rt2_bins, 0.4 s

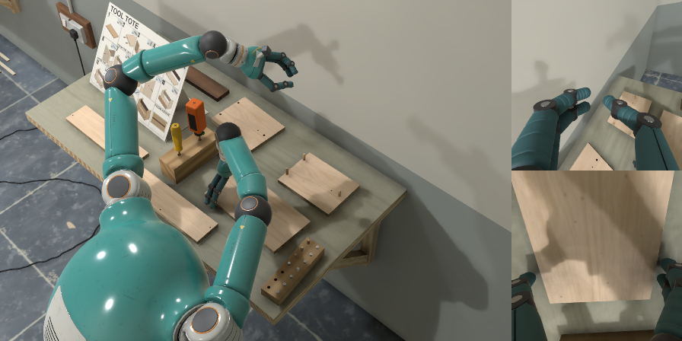R 417 275 10, 0 0 -100, -98 -21 0, 126, tips 0 -92 134, 12 91 136, -12 91 136. L 608 259 373, 74 -39 -54, -63 -70 -35, 18, tips 0 18 146, 12 -17 146, -12 -17 146. Base. Camera -165 -908 1605, 32 57 -76, 85 -52 -3

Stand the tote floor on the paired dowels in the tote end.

0 128 128 127 128 129 129 0 128 128 128 128 128 128 128 128 128 128 128 128 128 128 128 171 128 140 131 128 115 131 128 114 131 128 128 128
